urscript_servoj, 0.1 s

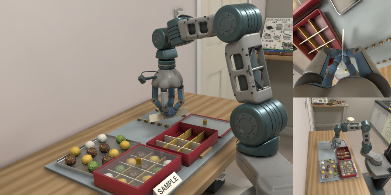R joints 46 -32 9 100 1 71 58, 523 -208 116, -1 0 -100, 30 -95 0, 3, tips 0 -11 157, 12 0 157, 0 11 157, -12 0 157. Torso joints 522. Base. Camera -88 697 520, 59 -75 -30, -80 -60 -5
servoj([0.8026, -0.5592, 0.1631, 1.7402, 0.0157, 1.2445, 1.0046])
rq_move(250)
set_thumb([0.000, -0.011, 0.157])
set_index([0.012, 0.000, 0.157])
set_middle([0.000, 0.011, 0.157])
set_ring([-0.012, 0.000, 0.157])
set_torso([0.522])
set_base([0.000, 0.000, 0.0000])

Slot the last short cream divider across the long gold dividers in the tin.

servoj([0.7873, -0.5135, 0.0977, 1.8191, 0.0157, 1.2515, 1.2619])
rq_move(254)
set_thumb([0.000, -0.001, 0.151])
set_index([-0.004, 0.000, 0.147])
set_middle([0.000, -0.005, 0.147])
set_ring([0.004, 0.000, 0.148])
set_base([0.000, 0.000, 0.0001])
